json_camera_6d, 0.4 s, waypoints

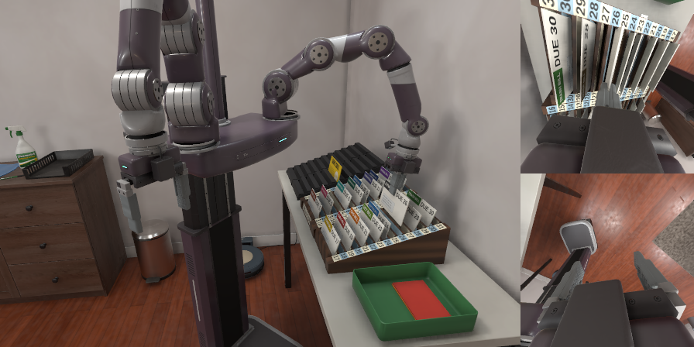R -186 74 593, 5 93 37, -64 31 -70, 94. L 446 56 1050, -13 92 36, -99 -10 -11, 2. Base. Camera 671, -5 -93 -37
{"right": {"position": [-0.186, 0.074, 0.593], "rotation": [0.766, 0.198, -0.611, -0.640, 0.312, -0.702], "gripper": 0.094}, "left": {"position": [0.446, 0.056, 1.050], "rotation": [0.065, 0.369, -0.927, -0.989, -0.099, -0.108], "gripper": 0.002}, "base": [0.000, 0.000, 0.000]}

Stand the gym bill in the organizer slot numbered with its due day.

{"right": {"position": [-0.187, 0.073, 0.594], "rotation": [0.766, 0.198, -0.611, -0.641, 0.312, -0.701], "gripper": 0.094}, "left": {"position": [0.445, 0.069, 1.053], "rotation": [0.066, 0.362, -0.930, -0.990, -0.094, -0.107], "gripper": 0.000}, "base": [0.000, 0.000, 0.000]}
